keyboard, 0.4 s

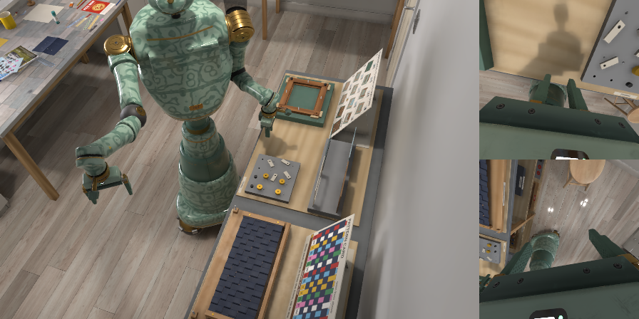R -493 1108 734, 1 100 1, -96 1 -26, 110. L 56 1398 1255, 0 100 0, -32 0 -95, 32. Base. Camera 1510, -5 79 62, 100 6 0

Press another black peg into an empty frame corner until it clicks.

L> a37 s106
